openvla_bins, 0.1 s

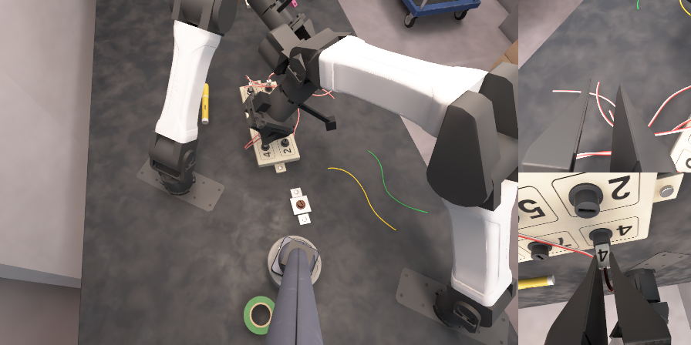R 17 -74 645, -55 48 68, 21 87 -44, 10. L 130 -274 660, 68 70 24, -72 70 0, 24. Camera 593, 0 -44 -90

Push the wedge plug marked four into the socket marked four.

128 128 128 128 128 128 85 128 128 128 129 128 128 81
